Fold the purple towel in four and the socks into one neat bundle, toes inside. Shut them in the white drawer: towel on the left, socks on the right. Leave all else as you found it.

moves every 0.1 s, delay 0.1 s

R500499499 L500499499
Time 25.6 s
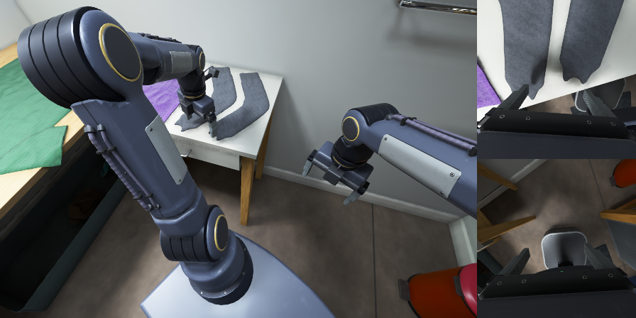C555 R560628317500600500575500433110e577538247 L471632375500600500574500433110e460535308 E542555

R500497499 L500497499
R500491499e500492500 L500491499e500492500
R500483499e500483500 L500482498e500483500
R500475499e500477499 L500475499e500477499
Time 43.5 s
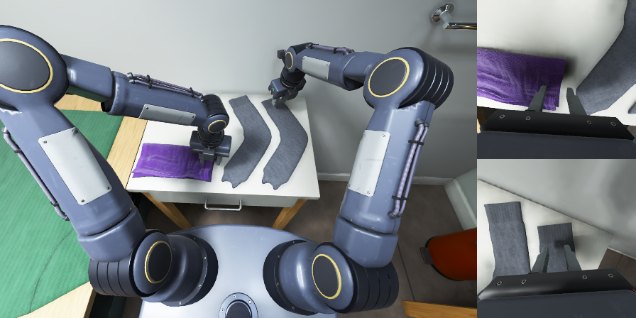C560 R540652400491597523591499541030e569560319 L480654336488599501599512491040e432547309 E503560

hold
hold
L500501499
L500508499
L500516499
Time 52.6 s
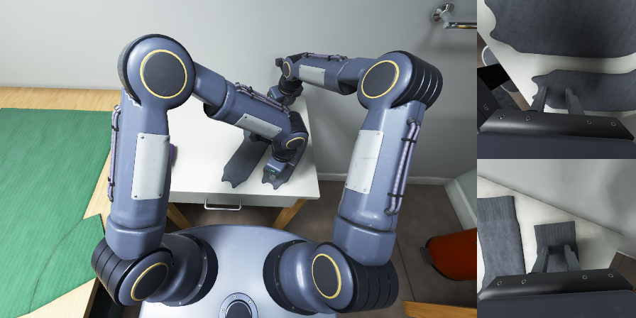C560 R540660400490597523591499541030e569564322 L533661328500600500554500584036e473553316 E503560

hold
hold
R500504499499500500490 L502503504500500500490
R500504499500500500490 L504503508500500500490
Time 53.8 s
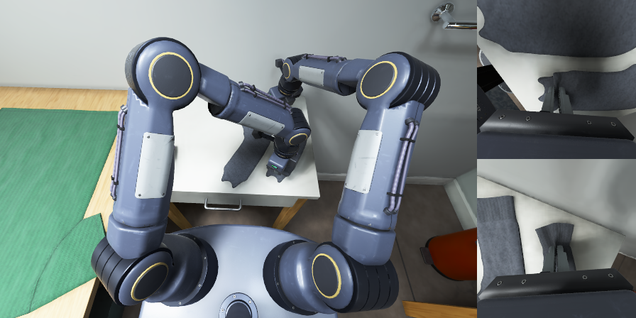C560 R540660400490597523591500541004e569564323 L535661332500600500554500584007e474554318 E503560

R497493499 L496492499500500500495e492497501
R493482499 L491480499
R483474501 L483473498
R475474501 L476474496
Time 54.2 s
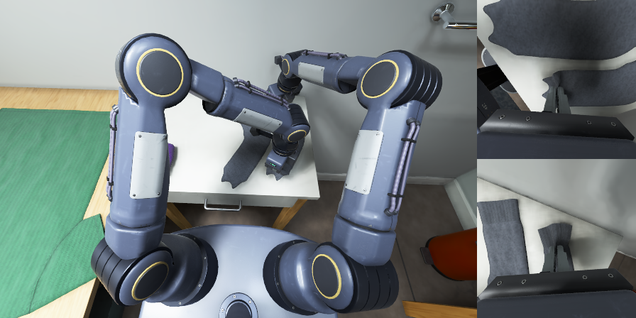C560 R537655400490597523591500541004e567562321 L532655331500600500554500584003e469551315 E503560

R468481503 L469481496
R465489504 L465489496
R463497505 L463496496
R462501504 L462501496
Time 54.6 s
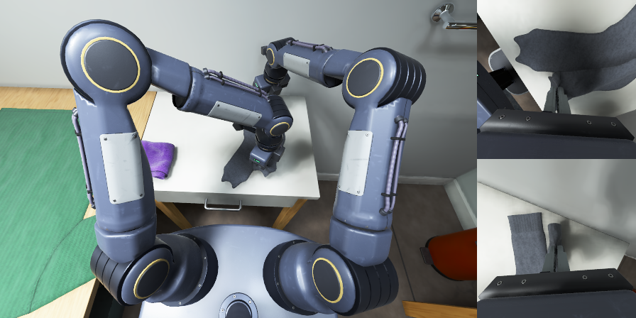C560 R523650402490597523591499541004e559563322 L518649330500600501554499584003e457545310 E503560

R463505503 L463506496e474496494
R465508502 L466510497
R473513499 L474516500
R483516496 L484521502500499500500
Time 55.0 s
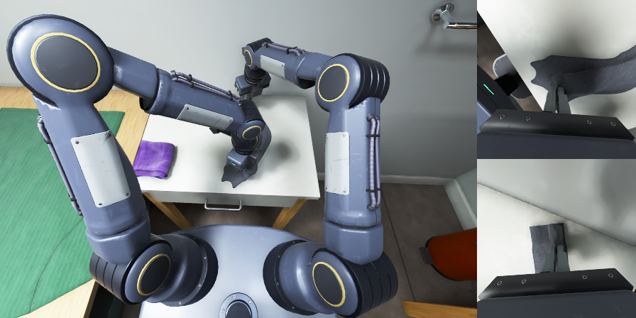C560 R509653403491597523591499541004e550567325 L505653329500600500554499584003e449543308 E503560

R493516495 L493521503
R498512495 L498516503
L501509502
R500502498
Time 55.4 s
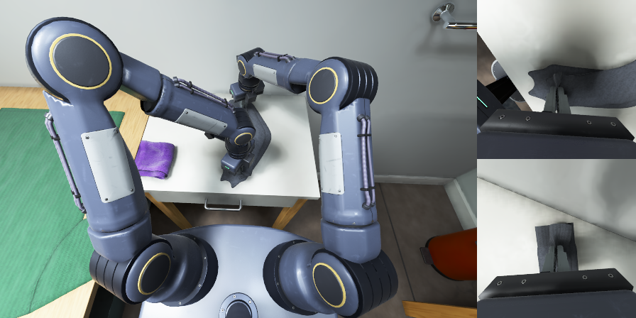C560 R507658401490597523591499541004e548568326 L503660330500600500553500585003e450546312 E503560

hold
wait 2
R501499499500500500538 L500501499500500500540
L500501499500500500540
L499501499500500500540
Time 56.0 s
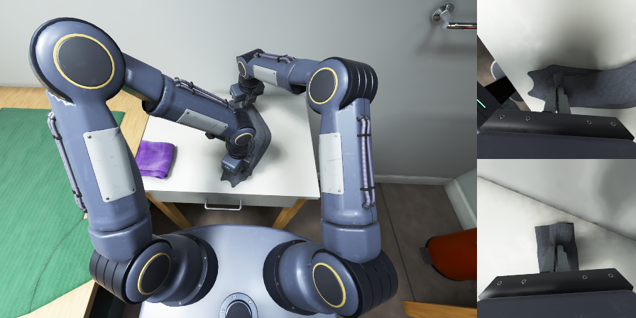C560 R507658401490597523591499541004e548568326 L503660331500600500553500585003e450546312 E503560

R500499499 L499500498500500500540
L499500498500500500530
R499498499
R500497499
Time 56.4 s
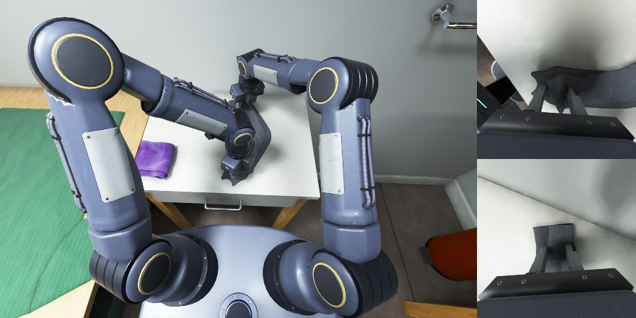C560 R507658401490597523591499541042e548568326 L503660330500600500553500585050e450546312 E503560

R501491497 L500500498
R502485495
R502481494 L500500499
R502482494
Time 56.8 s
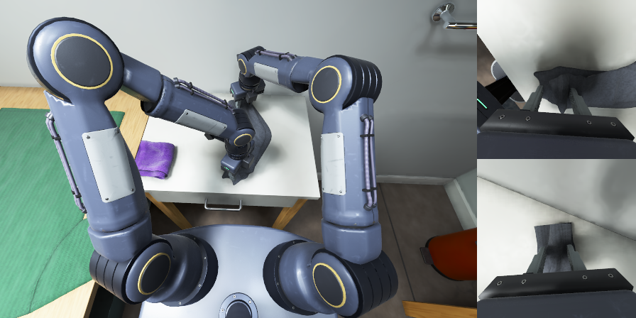C560 R508654400490597523591499541042e549565324 L502660330500600500553500585052e450546311 E503560

R502488496
R501495497
hold
hold
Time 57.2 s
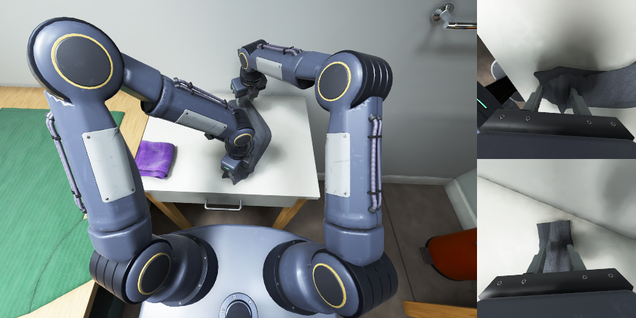C560 R508650399490597523591499541042e550563323 L502660330500600500553500585052e450546312 E503560

R508490492500494499500e512494496 L503502503500500500460
R517480485500489497500e521486490 L506503508500500500460
R528473478499484496500e527479484 L508503511500500501460
R533475474498482495500e529479480 L507503511
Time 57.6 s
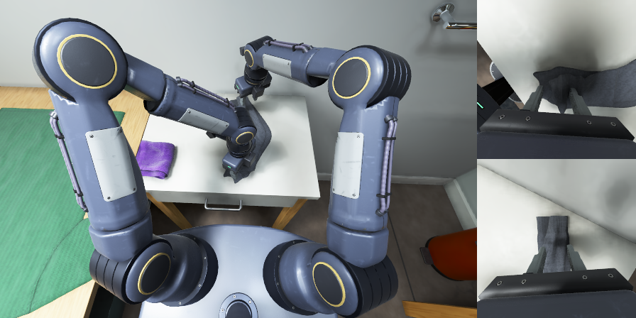C560 R514644394491597521585496553042e557557319 L504661333501600501553499585041e452547313 E503560

R538481473498482495500 L504502506500500500460
R541487472499482495500 L501502501
R542491471499481495500
R543493471498481495500
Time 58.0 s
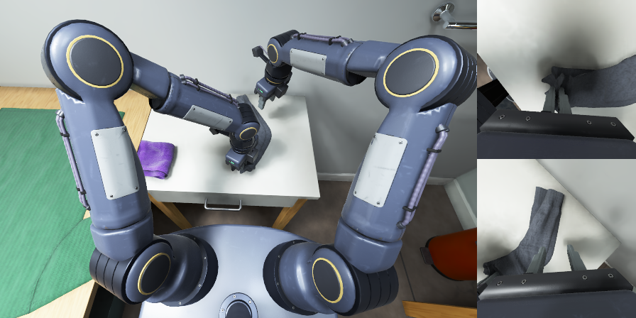C560 R531638383492598518567492574042e570549309 L506660335501600501553499585005e452548314 E503560

R543495472498481495500
R542496473498482495500
R544495472498482494500
R543495472499482494500 L499501500499499501500
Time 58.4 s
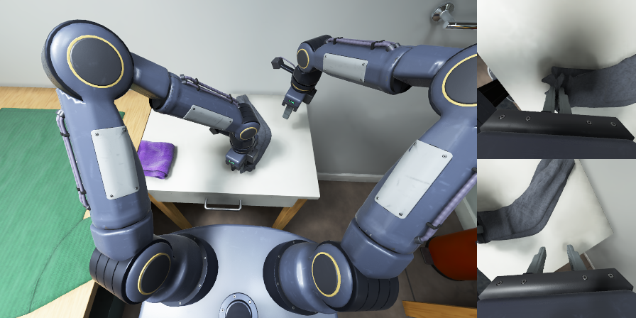C560 R548636372495599514545490589042e580545299 L506660335501600501553499585005e452548314 E503560

R543495472499481495500 L500490506499494501500
R541495473498482495500 L501478513500489500500
R534495477498485496500 L503466520501484500500
R525497483499489497500 L503463524500482500500e494494494
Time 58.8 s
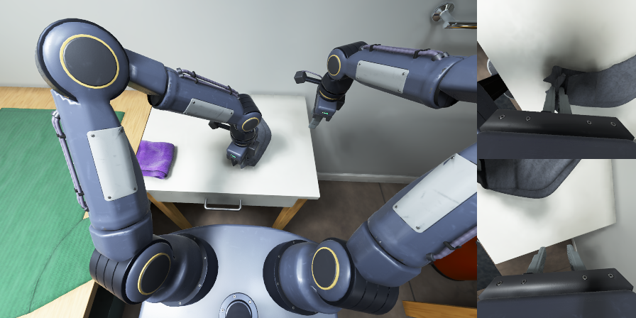C560 R565634361499599511521489597042e587541287 L506653340500600500542500591005e451546312 E503560

R514498490499494498500 L504464530500481500500e497498498
L504469534500480500500
L505475538500480500500
L505482541500481500500
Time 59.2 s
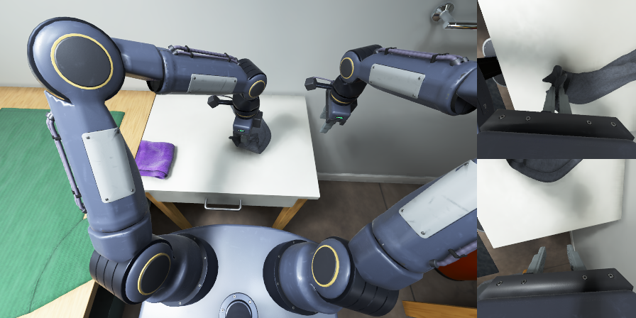C560 R569634359500599510515490598042e588541285 L508640354500600500515500599005e451546312 E503560

L505494543501481500500
L506506544501480500500
L506517542501480500500
L505523540501481500500e518529525
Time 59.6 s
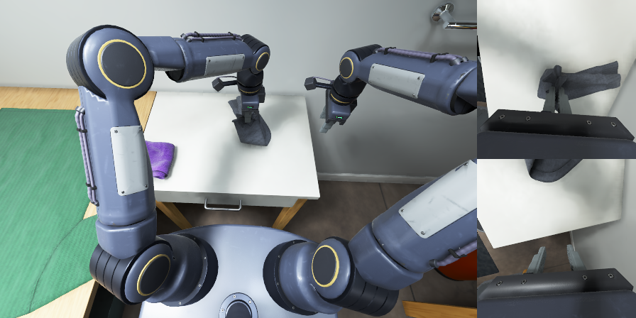C560 R569634359500599510516490598042e588541285 L510641372500600500487500599005e459554320 E503560

L504527535501481500500
L503530532501481499500
L503527524501485500500
L501522517501488500500
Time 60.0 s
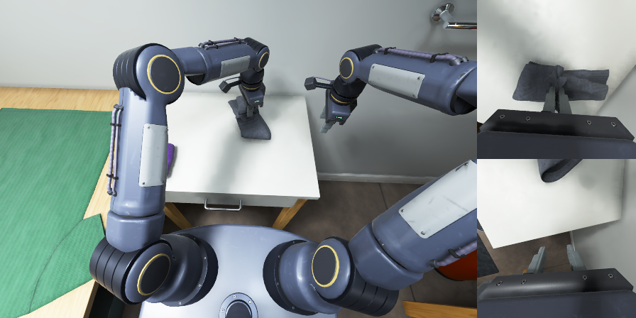C560 R569634359500599510516490598042e588541285 L512653386500600500464500593005e466566329 E503560

L501512508
hold
L499500499500499500500
hold
hold
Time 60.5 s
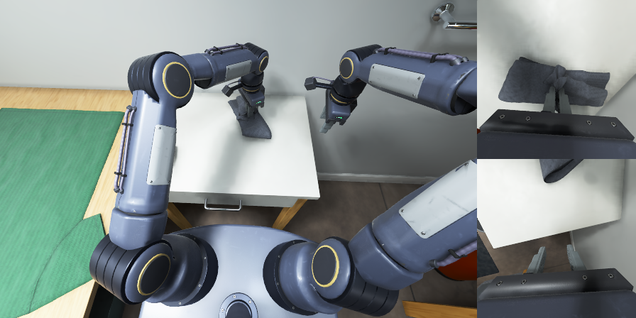C560 R569634359500599510516490598042e588541285 L512656388500600500458500591005e467569330 E503560

L500499499
L499499500500500500540
L499499502500500500540
L497499504500499499540
L496498507500499499540
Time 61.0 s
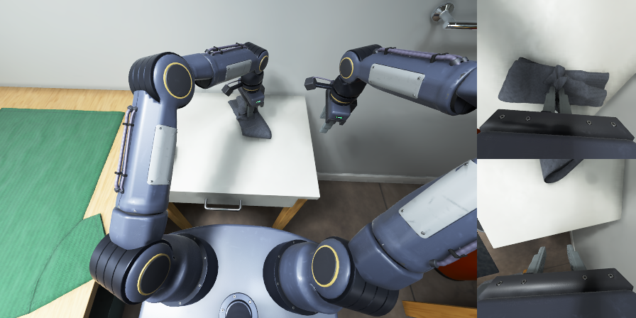C560 R569634359500599510516490598042e588541285 L512656389500600500458500591015e467569330 E503560

L495497508500499500535
L495495508
L496489503501500500500
L499482497502500500500
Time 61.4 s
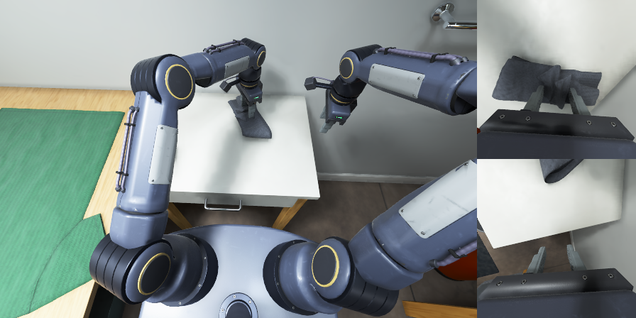C560 R569634359500599510516490598042e588541285 L510654392500600500458500591050e467570331 E503560

L502476488503500501500
L503472479503500502500
L504476470504500502500
L506487462504500502500e494472479
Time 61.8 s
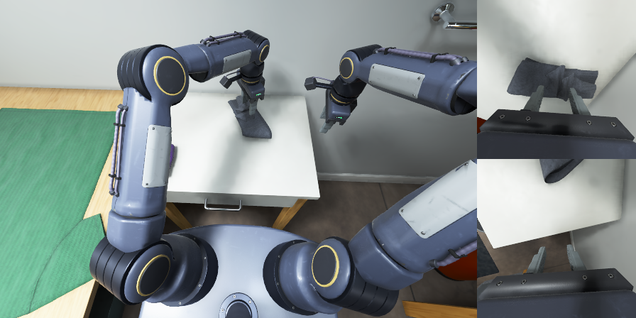C560 R569634359500599510516490598042e588541285 L512644384498600505458495591050e466560324 E503560

L506501460503500502500
L506513462503500502500
L505518469503500501500e511488486
L503518478502500501500e515492488
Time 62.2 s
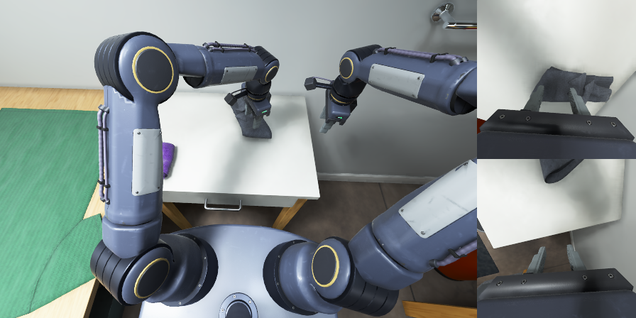C560 R569634359500599510516490598042e588541285 L514648370495599510458489590050e467552317 E503560

L502513486502500501500e513495492
Le507499497
L499501498
hold
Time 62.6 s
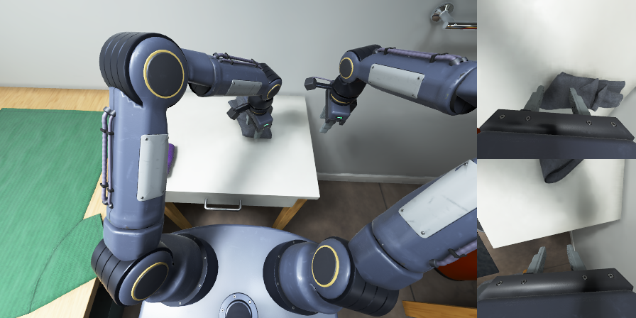C560 R569634359500599510516490598042e588541285 L515652366494599511458487590050e470551315 E503560

hold
hold
hold
L498500500
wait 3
